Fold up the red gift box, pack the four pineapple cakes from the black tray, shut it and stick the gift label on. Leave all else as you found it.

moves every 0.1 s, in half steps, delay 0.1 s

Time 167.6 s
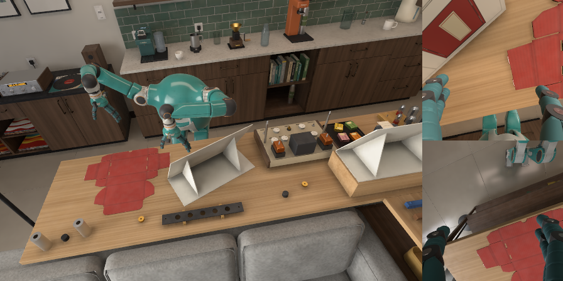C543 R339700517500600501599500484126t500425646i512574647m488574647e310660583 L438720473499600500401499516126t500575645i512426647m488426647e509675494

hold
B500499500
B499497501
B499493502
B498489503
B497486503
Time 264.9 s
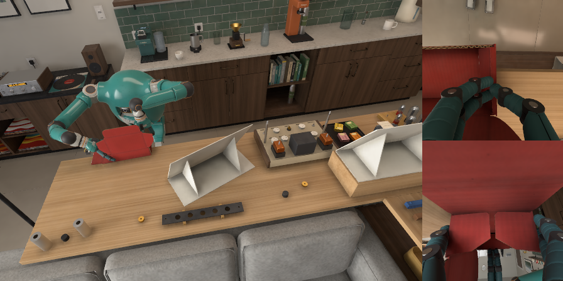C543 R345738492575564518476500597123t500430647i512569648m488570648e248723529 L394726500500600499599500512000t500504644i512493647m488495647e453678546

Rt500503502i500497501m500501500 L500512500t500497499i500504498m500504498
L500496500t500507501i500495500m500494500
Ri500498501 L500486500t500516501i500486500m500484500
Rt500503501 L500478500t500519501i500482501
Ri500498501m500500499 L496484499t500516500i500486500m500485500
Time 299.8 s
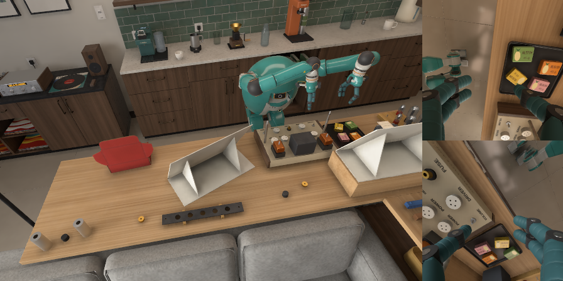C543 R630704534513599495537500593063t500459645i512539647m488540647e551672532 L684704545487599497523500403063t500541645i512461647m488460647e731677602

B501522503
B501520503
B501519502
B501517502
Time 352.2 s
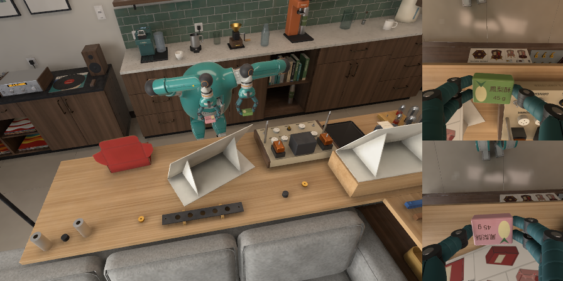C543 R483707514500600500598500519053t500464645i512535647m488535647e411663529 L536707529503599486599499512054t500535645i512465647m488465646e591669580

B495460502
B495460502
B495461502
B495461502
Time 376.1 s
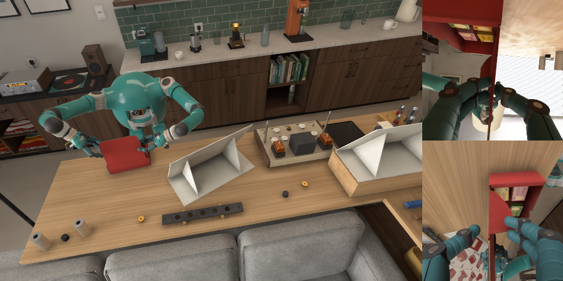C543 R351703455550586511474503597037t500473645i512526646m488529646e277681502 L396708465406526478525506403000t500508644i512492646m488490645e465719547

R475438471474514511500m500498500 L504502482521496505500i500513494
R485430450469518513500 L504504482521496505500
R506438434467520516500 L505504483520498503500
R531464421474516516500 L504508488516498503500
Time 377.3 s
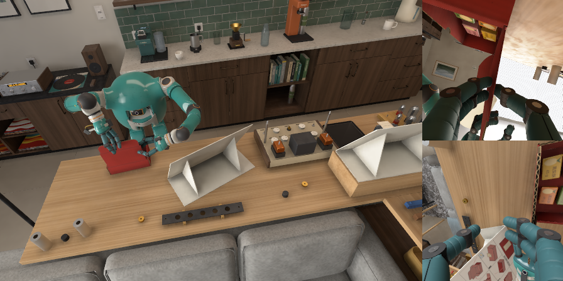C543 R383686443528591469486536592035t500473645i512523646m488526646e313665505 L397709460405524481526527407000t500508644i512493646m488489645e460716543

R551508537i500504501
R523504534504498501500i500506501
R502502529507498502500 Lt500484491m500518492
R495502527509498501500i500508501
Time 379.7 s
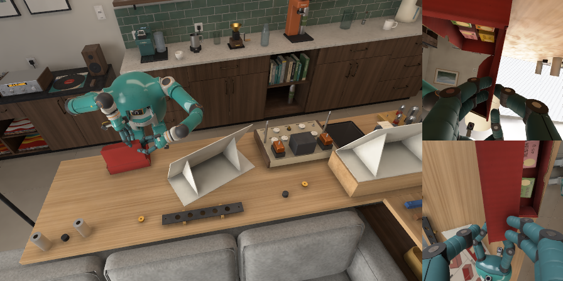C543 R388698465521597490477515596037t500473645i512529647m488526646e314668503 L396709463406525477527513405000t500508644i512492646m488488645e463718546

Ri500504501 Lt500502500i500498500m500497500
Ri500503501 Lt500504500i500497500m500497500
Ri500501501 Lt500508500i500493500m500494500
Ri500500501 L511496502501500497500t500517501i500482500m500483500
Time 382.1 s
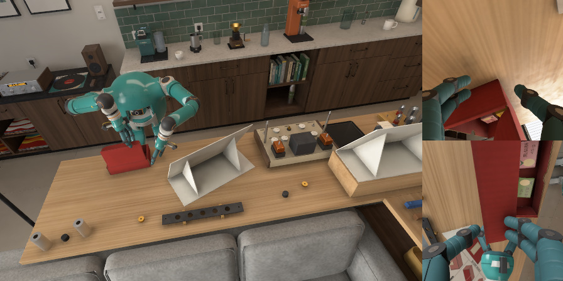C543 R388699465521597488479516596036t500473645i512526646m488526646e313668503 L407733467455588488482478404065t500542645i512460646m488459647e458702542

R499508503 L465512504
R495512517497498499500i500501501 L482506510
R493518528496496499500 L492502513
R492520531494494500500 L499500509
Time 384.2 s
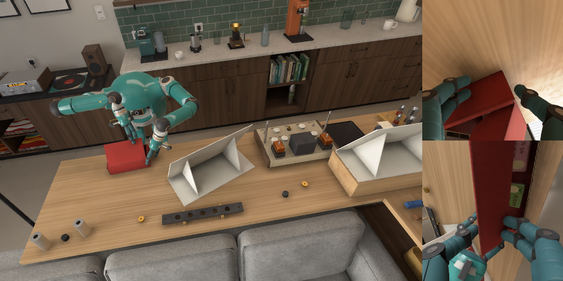C543 R384713484526587459474547584033t500471645i512524647m488520646e293668503 L403734470454588489481478405065t500542645i512460646m488459647e459703542

R493542517463500492500
R495544515461500493500t500505499
R495544515461500493500
R495532510485502499500
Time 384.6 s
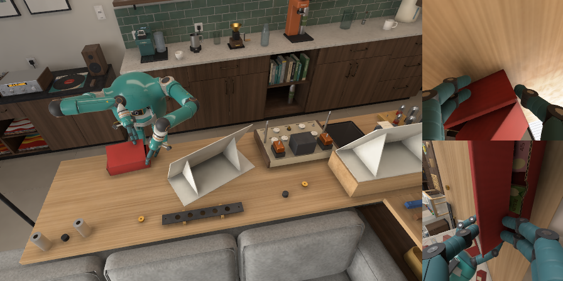C543 R383722487533568434478573565031t500472645i512522646m488519645e294671502 L403734470454588489481478405066t500542645i512460646m488459647e459703542

R497516503517502511500
R496504499538502518500
R496502499545502520500m500499500
R496500499545500520500
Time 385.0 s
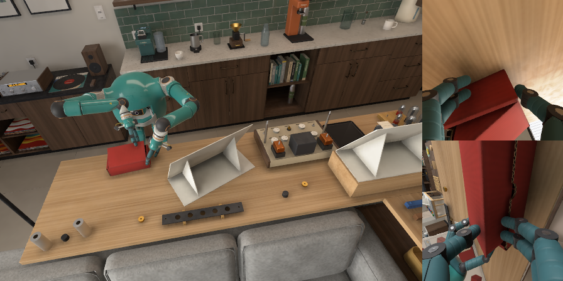C543 R382725489527575440474566571029t500474645i512521646m488519645e295670502 L403734470455588489481478405066t500542645i512460646m488459647e459703542

R496502501547498519500i500497500e516500498
R499502503547498519500t500504499m500499500
R499504503544498516500
R500504500527498510500t500504500i500499500m500499500
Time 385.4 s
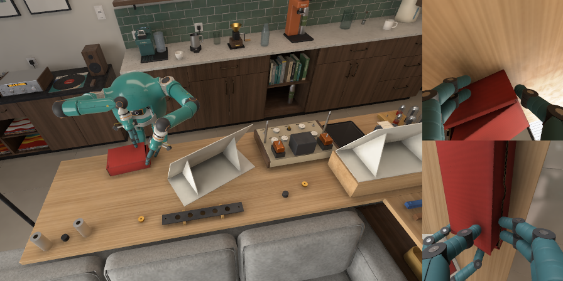C543 R381725490514594469467534588026t500474644i512517645m488518645e298670502 L403734469455588489481478405066t500542645i512460646m488459647e459703542

R500502500t500504500i500498500m500498500
Rt500505500i500497500m500498500
R500500500t500506499m500497500
Rt500507498i500497499m500496499
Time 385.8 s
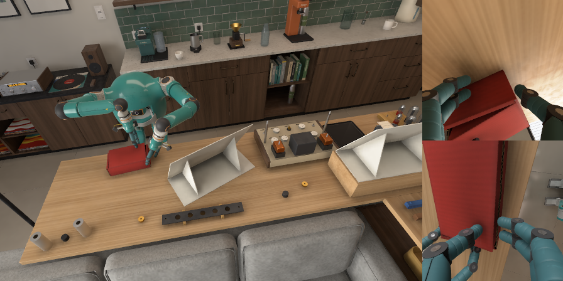C543 R381725490510598480465522591021t500477645i512514646m488516645e300672501 L403734470455588489481478405066t500542645i512460646m488459647e459703542

R501502502505500502500t500508498m500496499
R499504504515500505500t500501501i500505501m500504501
R500506500527500511500t500499502i500506502m500506502
R501510497538498516500t500497503
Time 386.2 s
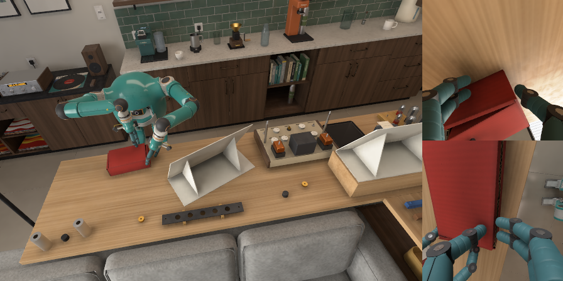C543 R381726490507599487464514592016t500482644i512515645m488515645e303673500 L403734470455588489481478405066t500542645i512460646m488459647e459703542

R502516495535498515500
R503516497526500512500t500498501
R501510497
R500506500
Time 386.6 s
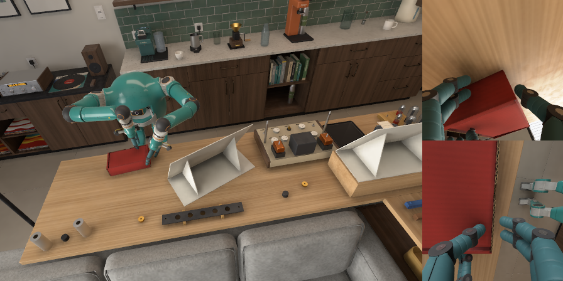C543 R381728490497600508463491593021t500480646i512518647m488519646e309677499 L403734469455588489481478404066t500542645i512460646m488459647e459703542

hold
hold
R498482501t500501500i500498500m500499500 L509488495t500498500i500502500m500502500
R494456500502502499500t500505500i500495500m500495500e497476510 L518472490t500490500i500510500m500510500
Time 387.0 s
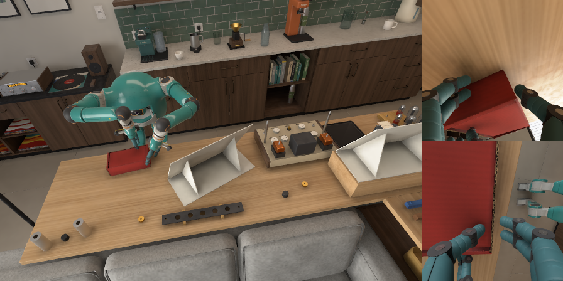C543 R381727490496600509464490593021t500480646i512518647m488519646e310677499 L403734469455588489481478404066t500542645i512460646m488459647e458703542

R467446503501512497500t500506500i500495500e465470510 L516448492t500488500i500512500m500512500
R436458504501526496500t500506500i500494500m500495500e427476509 L513430500t500488500i500512500m500512500
R410472504499534492500t500506500i500494500m500495500 L531428515493496498500t500488500i500512500m500512500
R396484507499540492500t500506500i500494500m500495500 L559438530485492495500t500497499i500502499m500503499
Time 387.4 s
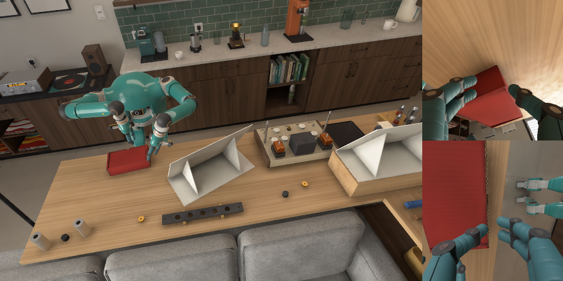C543 R372718491500600510475491596010t500486646i512513647m488514647e296672501 L406722469454588488481477405041t500530646i512471647m488471647e459696543

R393488508499542492500t500506500i500494500m500495500 L587456543480488492500t500489497i500508498m500509498
R393488508499542492500t500506500i500494500m500495500e378500539 L603474552478486493500t500499500i500501500m500502500
R392490506499542492500m500495500e382502550 L609482557476486492500t500491498i500507499m500507499
R390488507499542492500m500495500 L610484559474486492500t500501501i500500501m500501501
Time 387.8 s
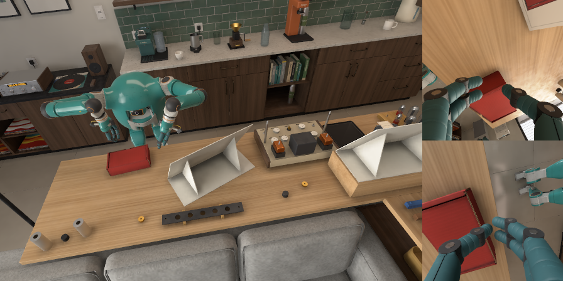C543 R349715492510599507506493600000t500493646i512506647m488508647e269672509 L426714478462587470488463408027t500522644i512477646m488478646e478694561

R391488509497542492500t500507497i500494498m500495498 L609484557476484492500t500496500i500503500m500503500
R391488509496542495500t500509495i500492496m500494497 L611484556476484492500t500490497i500508498m500509498
R393490508496542495500t500511494i500491495m500493496 L609484557475486490500t500499500i500501500m500501500
R392490506496544495500t500510495m500493497 L611484556475486490500t500505502i500498501m500497501
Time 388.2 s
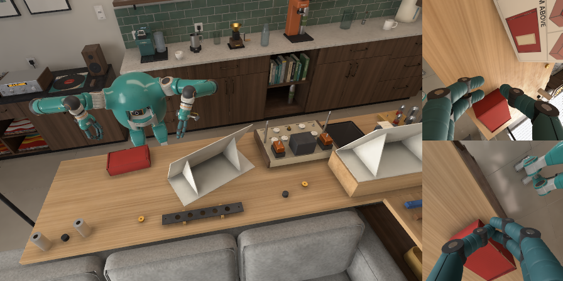C543 R326713493517599499536494593000t500496645i512503646m488504646e247677524 L450710490472582450495447416015t500515643i512483645m488484645e491694586

R391490509494542496500t500508496i500493497m500495498 L609484557475486490500
R391490509494542496500t500502499i500498499m500499500 L609486557477484489500m500497501
R391490509494542496500t500501500i500499500m500501500 L609484557477484489500
R399490508496540495500t500501500 L603484552477486489500
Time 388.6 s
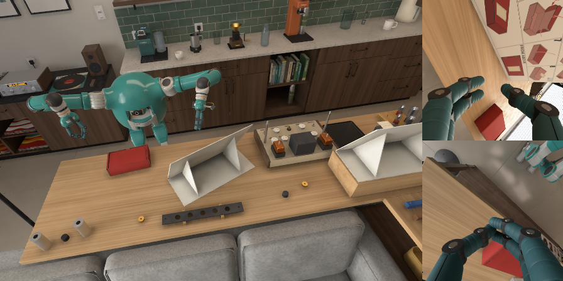C543 R306711494519598490560496580000t500497645i512503646m488504646e235682537 L471707501484574435499434425025t500521646i512480646m488479647e493689608

R439494507497524497500t500501499 L565492532485490493500
R477498502m500499500 L523498511495496498500
Ri500498499 L504502499
Rt500502499m500498500
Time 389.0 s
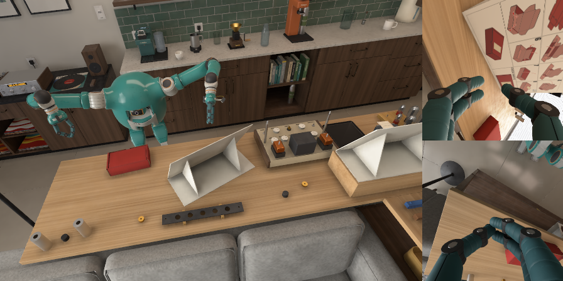C543 R291709495520597484574496567000t500496645i512504647m488505646e229686549 L485704508492567426500426433026t500522646i512479646m488479647e489681624

hold
hold
hold
Rt500503499i500498499 B501502500
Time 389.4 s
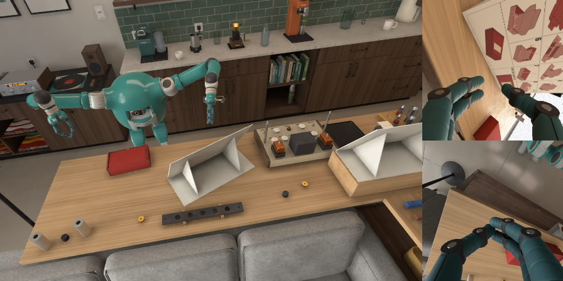C543 R291709495519597484574496567000t500495645i512504646m488505646e229686548 L485704508492567426500426433026t500522646i512479646m488479647e490681624

B501504500
B501506500
Rm500499499 B502507501
Rt500502499 B503509501
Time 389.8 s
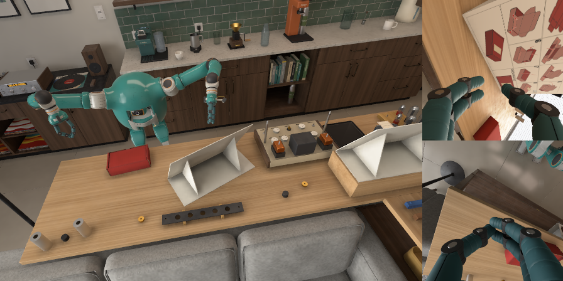C543 R294709495519597484574496567000t500496645i512504646m488505646e231686548 L487705508492567426500426433026t500522646i512479646m488479647e492681624

B503511501
B504514500
R503500501 B504515500
B505517501
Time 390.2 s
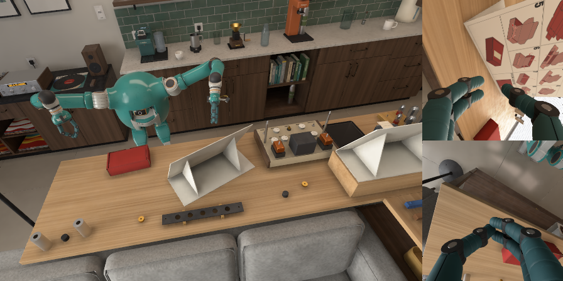C543 R298709495519597484574496567000t500496645i512504646m488505646e236686548 L491704508492567426500426433026t500522646i512479646m488479647e496681624

B505519502
B506520501
B506522501
B507524501
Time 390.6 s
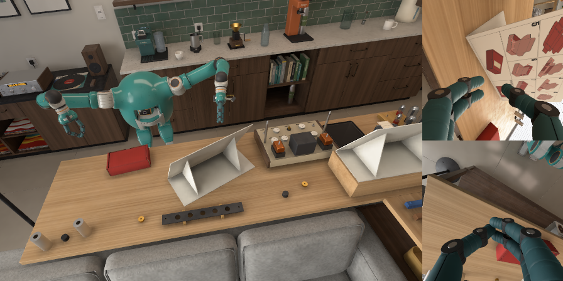C543 R308709495519597484574496568000t500496645i512504646m488505646e247686548 L501704509493567426501426433026t500522646i512479646m488479647e507681625

B507525502
B508526502
B508528501
B508530501
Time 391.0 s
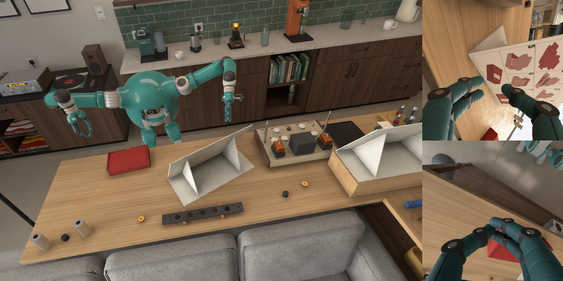C543 R320709495520597485573496568000t500496645i512504646m488505646e259686548 L513704510493567426501426433026t500522646i512479646m488479647e518681626

B508531502
B509532502
B510533502
B510535502
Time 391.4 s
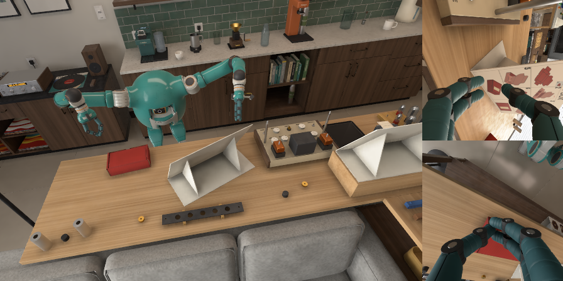C543 R335709496520597485573496568000t500496645i512504646m488505646e273686548 L528704511493567426501426433026t500522646i512479646m488479647e533681628

B510536502
B510536502
B510537502
B510538502
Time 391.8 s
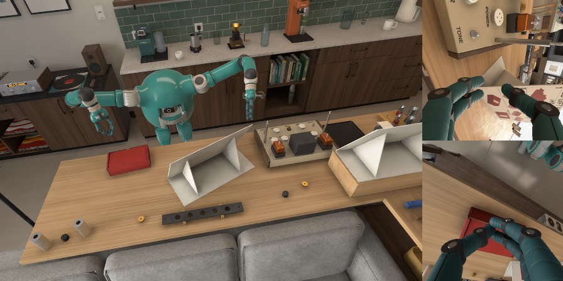C543 R352709496520597485572496569000t500496645i512504646m488505646e290686548 L545705513494567426502426433026t500522646i512479646m488479647e549681629

B511539502
B511539502
B511540502
B512541502
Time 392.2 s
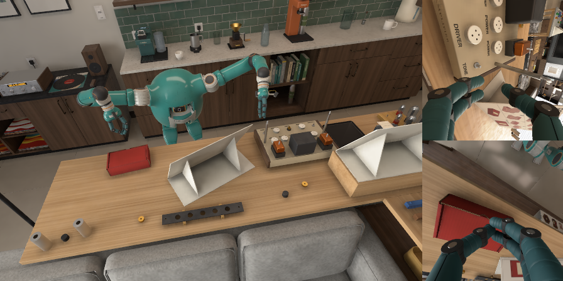C543 R370709497520597485572496569000t500496645i512504646m488505646e308686548 L563705515494567426502426433026t500522646i512479646m488479647e567682631

B512541503
L502502499 B511541503
B511541502
B512541502
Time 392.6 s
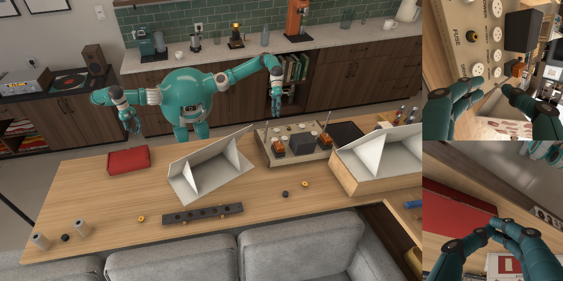C543 R390709497520597485571496570000t500496645i512504646m488505646e327686549 L582705517495567426503426433026t500522646i512479646m488479647e585682633

B512541502
B511541502
B511541502
B511541503
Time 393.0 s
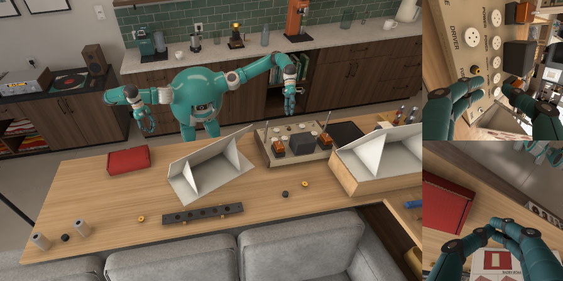C543 R409709498520597485571496570000t500496645i512504646m488505646e346686549 L601705519495567426503426433026t500522646i512479646m488479647e603682636

B511540503
B511539502
B511539502
B511538502
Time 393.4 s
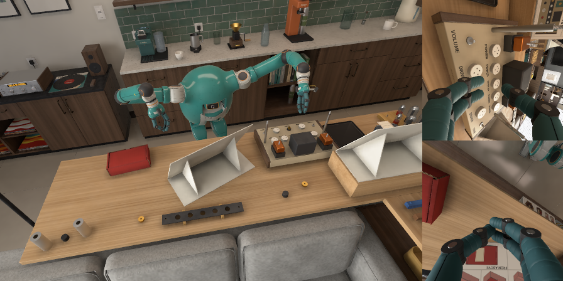C543 R425709499520597485571496571000t500496645i512504646m488505646e360686549 L618705521496567426503426433026t500522646i512479646m488479647e617682637

B511537502
B511537502
B510536502
B510535502
